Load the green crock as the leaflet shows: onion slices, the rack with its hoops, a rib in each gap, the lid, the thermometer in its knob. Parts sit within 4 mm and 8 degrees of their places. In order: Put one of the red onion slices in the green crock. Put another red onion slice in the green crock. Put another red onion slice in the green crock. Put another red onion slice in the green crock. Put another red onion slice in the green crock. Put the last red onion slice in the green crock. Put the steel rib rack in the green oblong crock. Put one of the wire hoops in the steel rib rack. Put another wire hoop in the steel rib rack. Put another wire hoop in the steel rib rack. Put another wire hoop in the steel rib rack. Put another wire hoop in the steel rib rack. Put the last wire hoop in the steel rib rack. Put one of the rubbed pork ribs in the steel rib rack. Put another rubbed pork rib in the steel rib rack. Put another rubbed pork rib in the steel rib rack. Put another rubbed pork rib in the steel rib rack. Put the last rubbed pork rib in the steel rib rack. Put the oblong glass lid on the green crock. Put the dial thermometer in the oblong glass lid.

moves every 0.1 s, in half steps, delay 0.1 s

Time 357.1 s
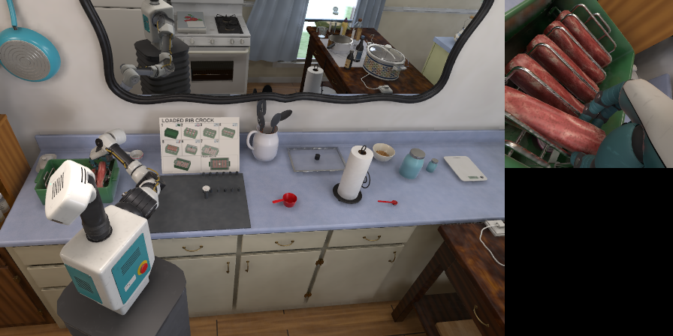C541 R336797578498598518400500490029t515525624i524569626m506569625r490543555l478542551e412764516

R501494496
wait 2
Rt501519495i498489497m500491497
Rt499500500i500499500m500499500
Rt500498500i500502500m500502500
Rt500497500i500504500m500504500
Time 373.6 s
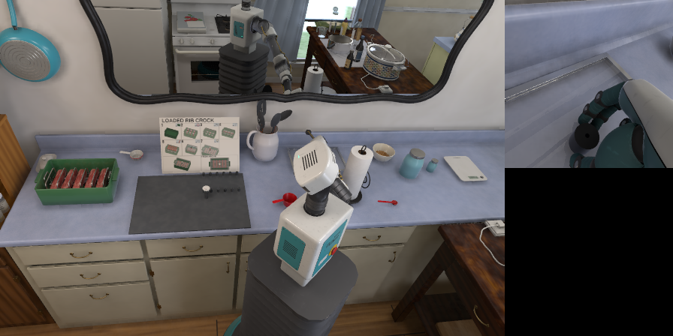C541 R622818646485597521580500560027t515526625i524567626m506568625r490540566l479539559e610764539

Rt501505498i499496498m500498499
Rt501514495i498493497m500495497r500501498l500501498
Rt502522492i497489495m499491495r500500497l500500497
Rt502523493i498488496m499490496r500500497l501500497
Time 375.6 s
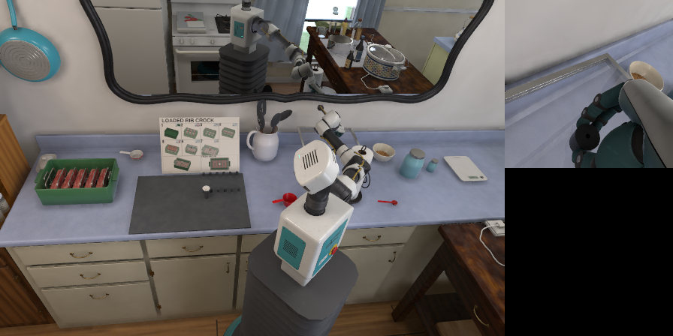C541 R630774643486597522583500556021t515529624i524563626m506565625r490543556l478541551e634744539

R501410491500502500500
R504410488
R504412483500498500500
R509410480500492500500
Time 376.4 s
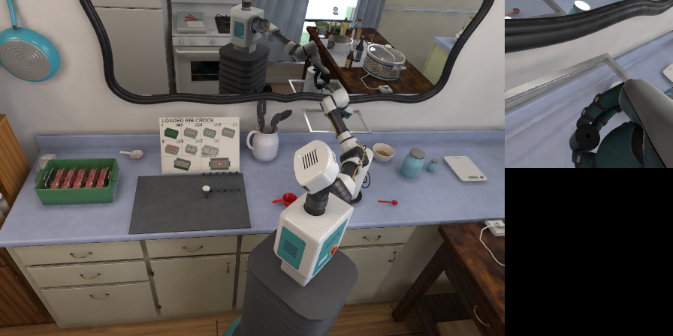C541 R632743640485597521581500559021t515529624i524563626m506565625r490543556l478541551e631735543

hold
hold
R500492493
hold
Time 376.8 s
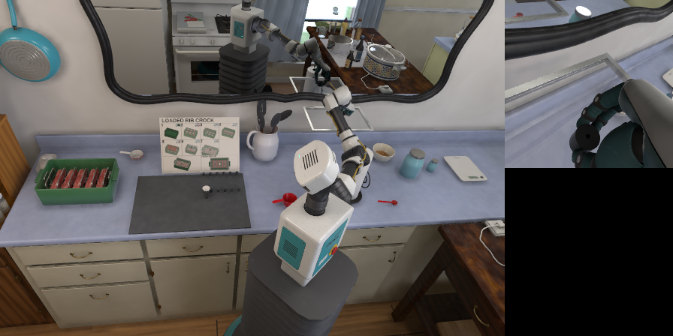C541 R632740639485597521580500560021t515529624i524563626m506565625r490543556l478541551e631734543

hold
hold
hold
hold
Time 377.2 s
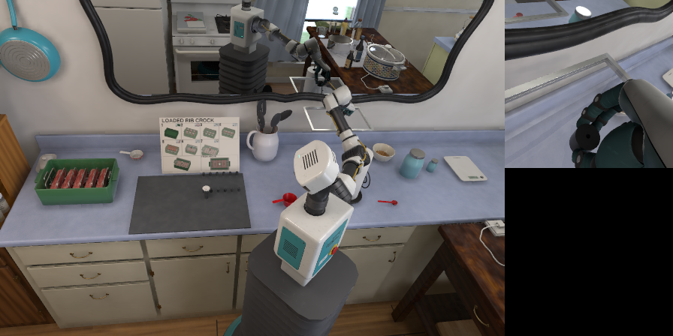C541 R633740639485597521580500560021t515529624i524563626m506565625r490543556l478541551e632733543

R500494490
hold
hold
hold
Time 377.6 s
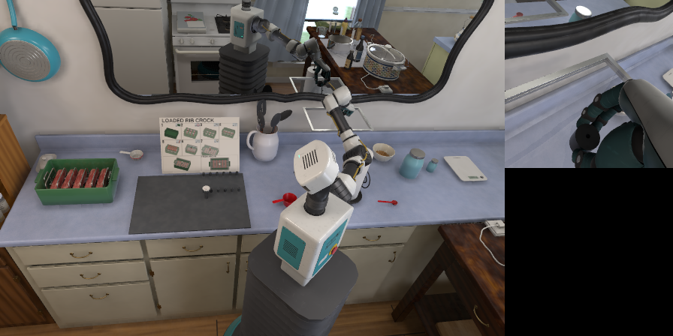C541 R632740639485597521580500560021t515529624i524563626m506565625r490543556l478541551e633733542

hold
R488472489500502500500
R475448487500504500500
R459428486502506501500
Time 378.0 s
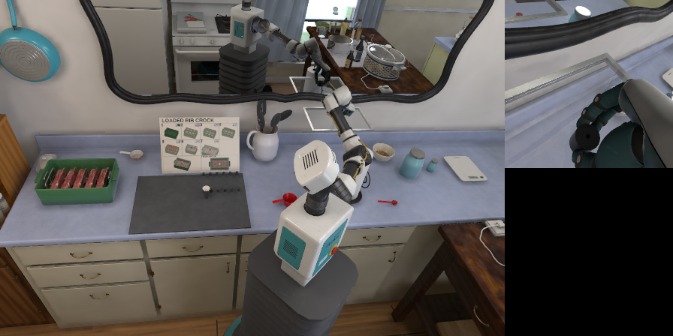C541 R632739639485597521580500560021t514529624i524563626m506565625r490543556l478541551e631734543

R454422485501506498500
R450412485501506498500
R445402484500508500500
R448404484500508500500
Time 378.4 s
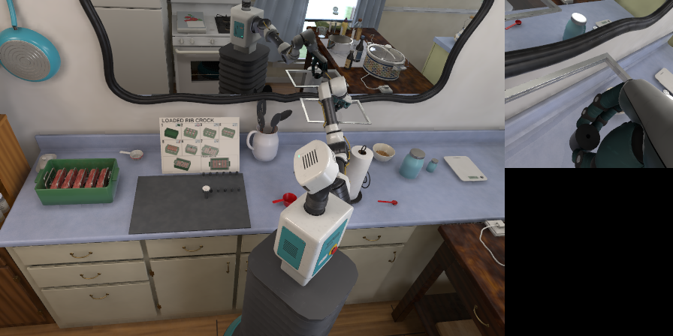C541 R623723637486597522583500556021t514529624i524563626m506565625r490543556l478541551e604730553

R457418485500506500500
R472442488
R486466493
hold
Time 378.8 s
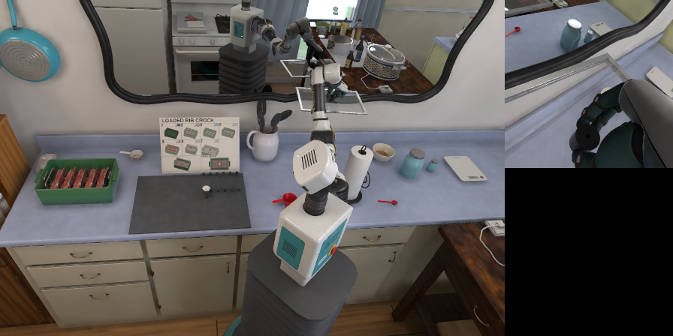C541 R616711636486597522585500553021t515528624i524563626m506565625r490543556l478541551e593721555

hold
hold
hold
R498492492 B501502500
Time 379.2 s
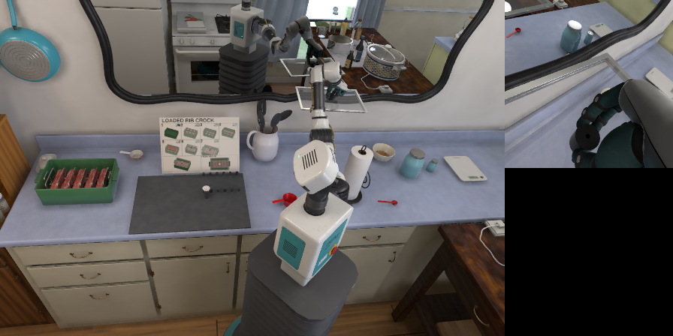C541 R615710636486597522585500553021t515529624i524563626m506565625r490543556l478541551e592720555

B504505501
B507509501
B509512501
B512516502
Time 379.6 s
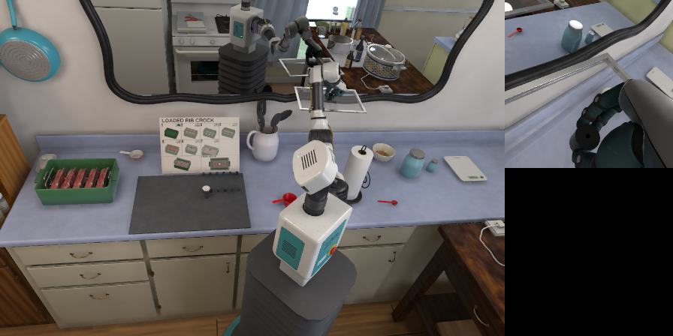C541 R613710635486597522585500553021t515529624i524563626m506565625r490543556l478541551e589720554

B515520503
B517524503
B520528503
B523531503
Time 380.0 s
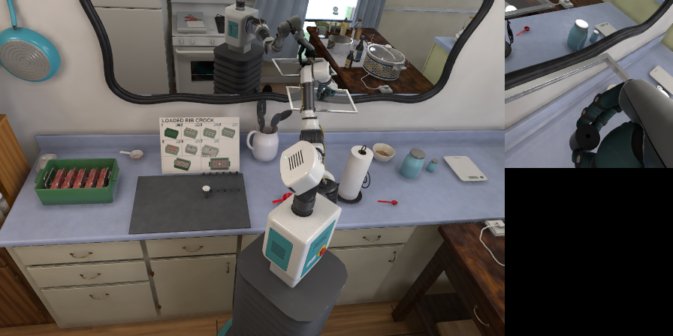C541 R602710634486597522584500554021t515529624i524563626m506565625r490543556l478541551e579720553

B525534504
B528538505
B530541505
B532543505
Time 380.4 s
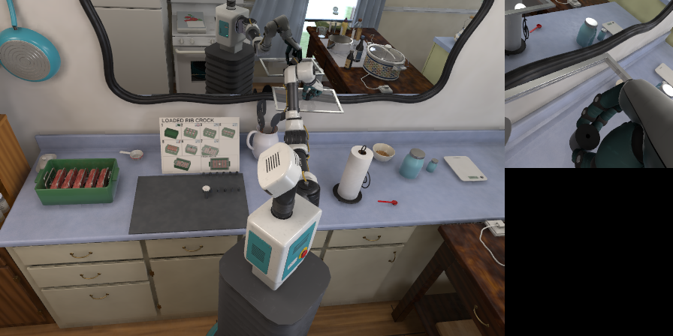C541 R582710631486597522584500555021t515529624i524563626m506565625r490543556l478541551e560720550

B534546505
B536549505
B537552506
B538553507
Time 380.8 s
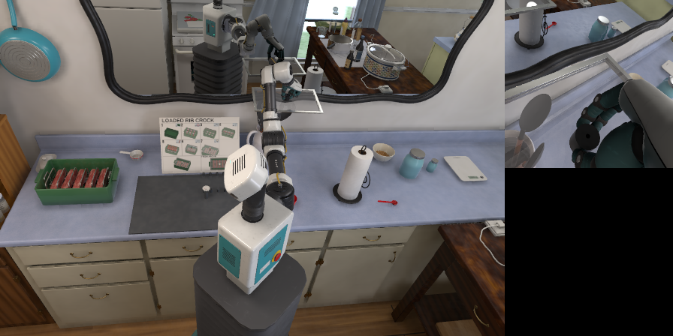C541 R556710627485597521583500556021t515529624i524563626m506565625r490543556l478541551e535720545

B541556507
B542558506
B542558506
B543560507
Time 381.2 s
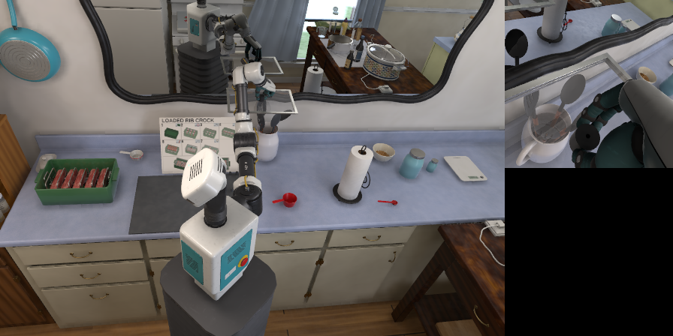C541 R524710621485597521582500558021t515529624i524563626m506565625r490543556l478541551e505720539

B545562508
B545562507
B545562507
B546563507
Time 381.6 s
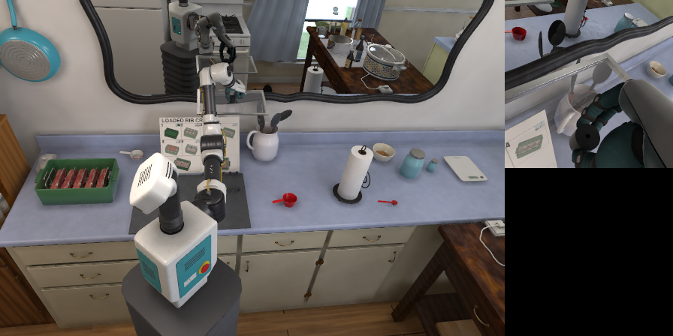C541 R489710614485597521581500559021t515528624i524563626m506565625r490543556l478541551e472720532

B546563508
B546563508
B546563507
B545562507
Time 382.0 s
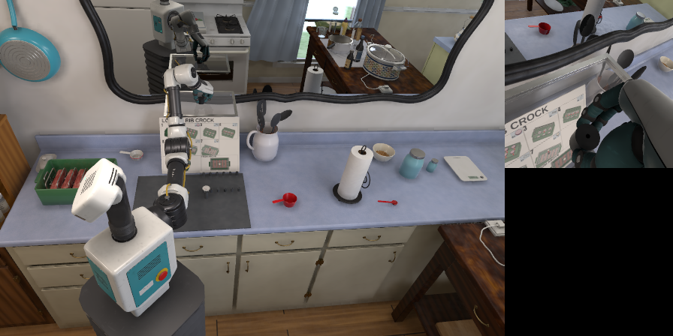C541 R453710607484597520579500561021t515529624i524563626m506565625r490543556l478541551e437720524

B544561507
B543560507
B542558507
B541557507
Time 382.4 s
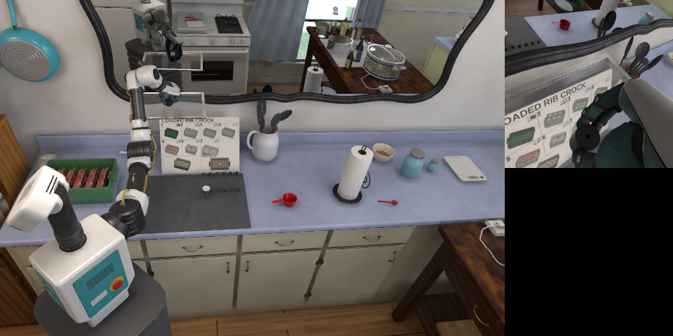C541 R417710598484597520578500563021t515528624i524563626m506565625r490543556l478541551e404720515

B541555506
B539553506
B537551506
B535549506
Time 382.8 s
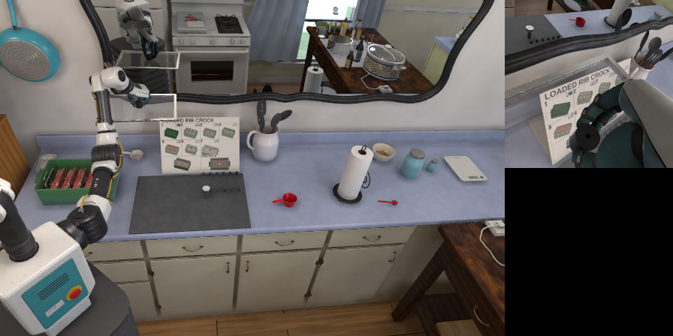C541 R386710590484597520577500564021t515528624i524563626m506565625r490543556l478541551e375720506

B534546505
B532543505
B530541505
B527537504
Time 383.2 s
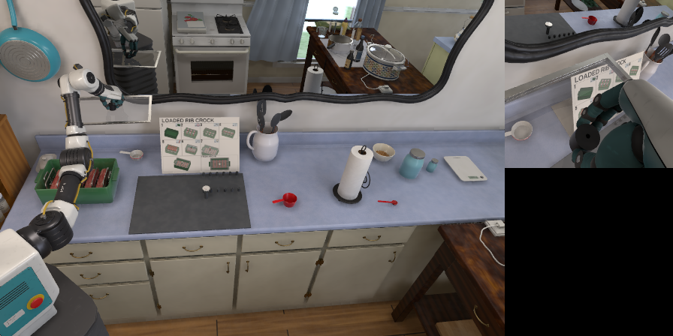C541 R357710581483597520576500565021t515528624i524563626m506565625r490543556l478541551e344720497

B524533504
B522531504
B520527503
B518524502
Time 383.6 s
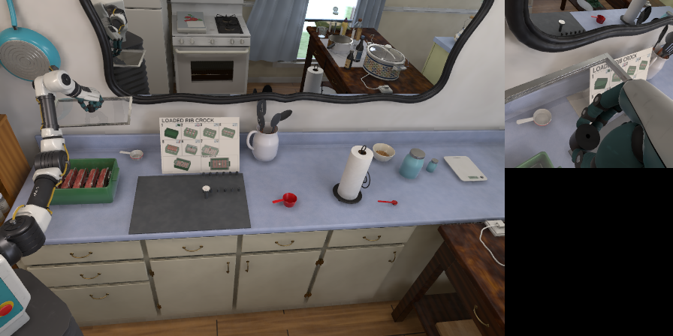C541 R340710577483597519575500566021t515528624i524563626m506565625r490543556l478541551e331720493

B515520502
B512516502
B509512502
B506508501
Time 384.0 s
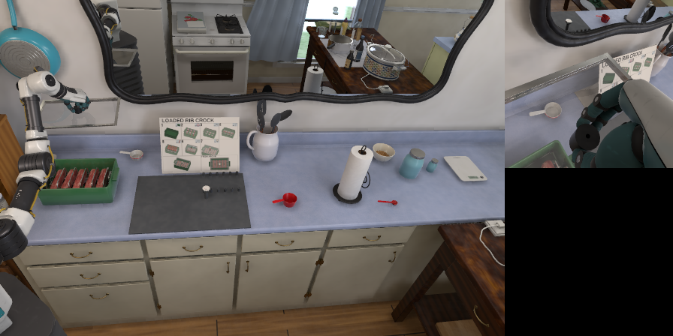C541 R328710573483597519574500567021t515528624i524563626m506565625r490543556l478541551e319720489

B503505500
hold
hold
hold
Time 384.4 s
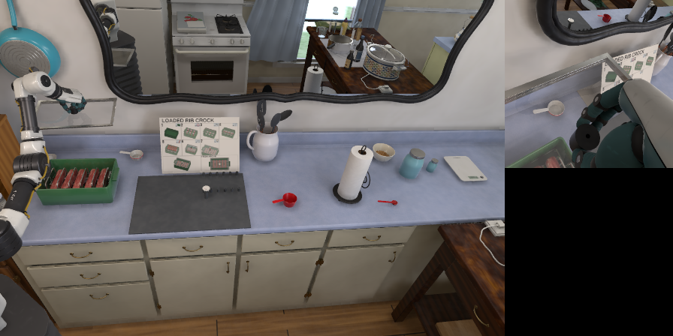C541 R326710572483597519574500567021t515528624i524563626m506565625r490543556l478541551e317720488

hold
hold
R492518490
R490546486500502500500
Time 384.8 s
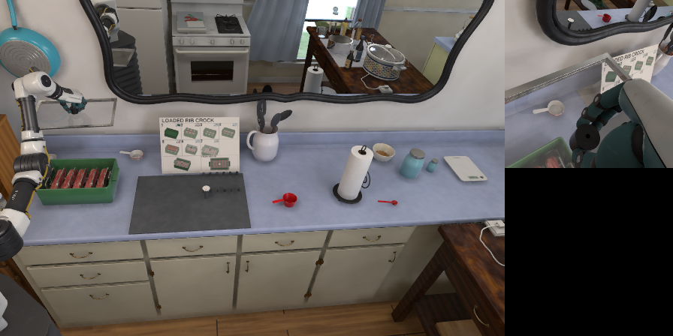C541 R326710572483597519574500567021t515529624i524563626m506565625r490543556l478541551e317720488

R484580484500504500500
R480596484
R476608481500504500500
R478606480500504500500
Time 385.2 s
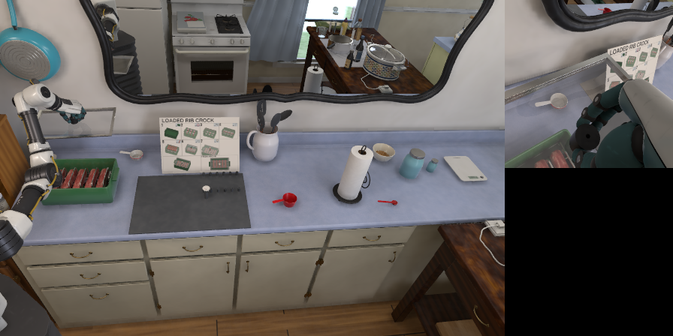C541 R322725570483597520576500565021t515528624i524563626m506565625r490543556l478541551e325735488

R476606479500506500500
R475606480
R475608480499504502500
R476606481499504502500
